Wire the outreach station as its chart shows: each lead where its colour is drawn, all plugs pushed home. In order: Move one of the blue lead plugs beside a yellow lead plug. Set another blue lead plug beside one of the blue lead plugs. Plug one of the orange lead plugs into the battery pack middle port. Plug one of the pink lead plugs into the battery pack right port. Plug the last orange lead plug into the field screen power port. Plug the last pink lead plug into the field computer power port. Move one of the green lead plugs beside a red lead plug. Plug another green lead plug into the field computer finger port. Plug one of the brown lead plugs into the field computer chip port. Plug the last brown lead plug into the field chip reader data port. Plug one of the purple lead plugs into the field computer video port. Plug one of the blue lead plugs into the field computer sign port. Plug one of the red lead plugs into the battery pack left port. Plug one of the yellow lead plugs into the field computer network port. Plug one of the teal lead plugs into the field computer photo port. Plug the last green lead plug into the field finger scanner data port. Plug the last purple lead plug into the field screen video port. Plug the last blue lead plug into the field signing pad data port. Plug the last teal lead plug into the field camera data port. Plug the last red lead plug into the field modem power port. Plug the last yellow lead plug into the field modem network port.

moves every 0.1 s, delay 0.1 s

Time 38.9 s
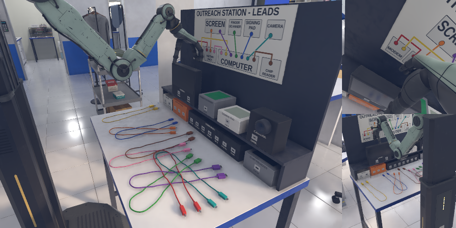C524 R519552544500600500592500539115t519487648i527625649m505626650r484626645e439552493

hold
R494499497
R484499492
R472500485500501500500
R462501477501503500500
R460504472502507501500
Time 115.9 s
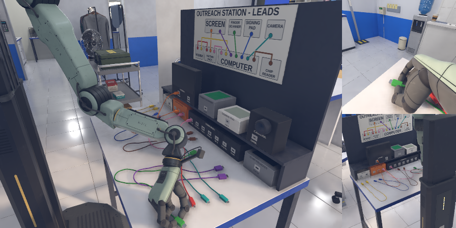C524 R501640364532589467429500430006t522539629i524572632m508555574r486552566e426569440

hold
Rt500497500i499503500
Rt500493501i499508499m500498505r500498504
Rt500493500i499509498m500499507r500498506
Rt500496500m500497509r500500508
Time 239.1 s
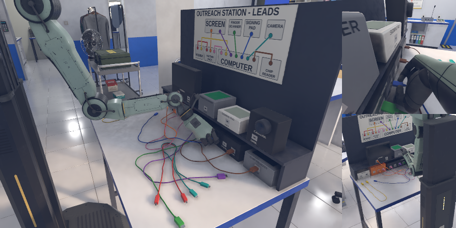C524 R546631464549584524540503408001t519541628i525567631m508555575r486552567e417585463

R497501499
Rt506521489i505479485
R499501500t505517492i504482488m500500499r500501499
R501501500t504512495i503486492r500501498
R503501501t503510496i502489493r500501499
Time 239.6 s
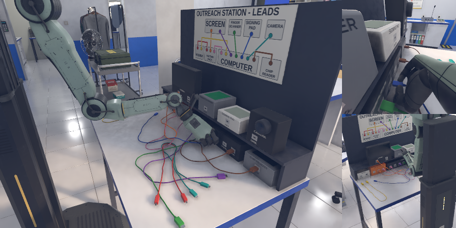C524 R545632464549584524540503408001t520541628i525567631m508555575r486552567e417585463

R503501502
R502500502t504511495i503488492m500500501r500500501
R502500502t504514494i503485491
Rt504516492i503483489r500499501
Rt504518491i502481488
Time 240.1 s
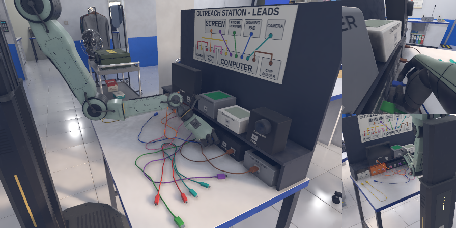C524 R546632464549584524540503408001t520541628i527567631m508555575r486552566e417585463

Rt504520490i502479486
Rt505522488i503478484
R499500500
R497500499
R497501499t505521489i504479485
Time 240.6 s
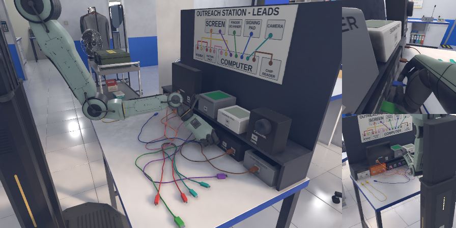C524 R546632464549584524540503408001t520541628i525567631m508555575r486552567e417585463

Rt504516492i503482488m500500499r500501499
R501500500t503512495i502486492r500501498
R503500501t503510496i502488493r500501499
R504500502
Rm500500501r500500501
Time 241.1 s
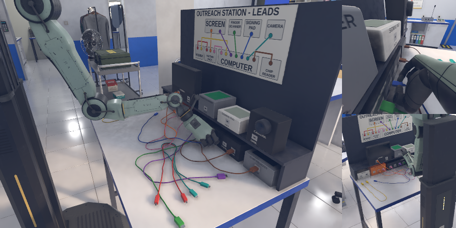C524 R546632464549584524540503408001t520541628i525567631m508555574r486552566e417585463

Rt504512495i502486492
Rt504515493i503484490
Rt505517492i504482488
Rt505519491i504480487r500499501
Rt505522488i505478484
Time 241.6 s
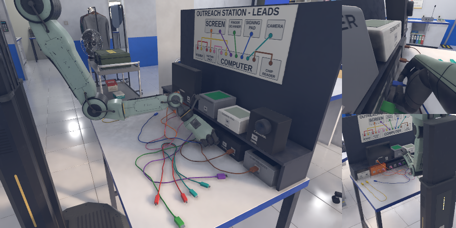C524 R546632464549584524540503408001t520541628i525567631m508555575r486552567e417585463

R502500502
R503500502
R503500502
hold
R503500503
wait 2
